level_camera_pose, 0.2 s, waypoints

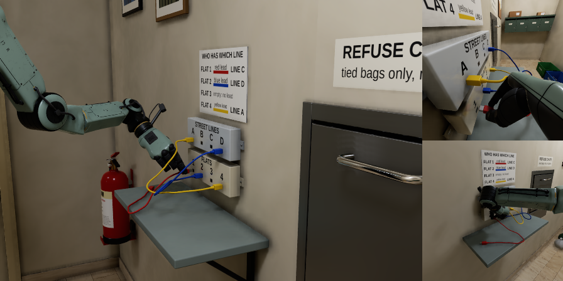R -97 329 1306, 55 81 21, 30 5 -95, 2, tips 17 41 149, 21 70 152, 8 54 75, -13 52 67. Camera 434, 0 18 98, 100 0 0
R476582576555581521530505405002t500500500i500500500m500500500r500500500

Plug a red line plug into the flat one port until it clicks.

R476583577552582523532506405000t504514496i502485495m500500501
